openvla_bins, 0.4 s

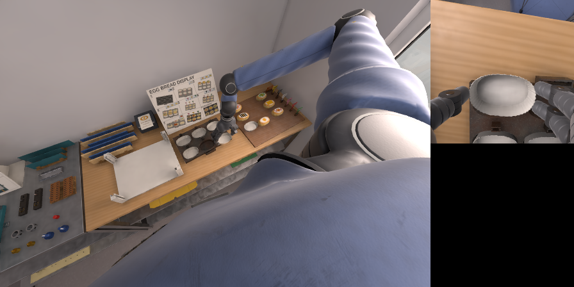R 56 -39 920, -2 51 86, -86 43 -27, 92, tips 0 -59 176, 15 56 178, -15 56 178. Base. Head -31 60. Camera 859, 0 -49 -87

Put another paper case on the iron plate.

59 139 121 127 125 128 129 128 128 128 128 128 128 128 128 128 128 128 128 128 128
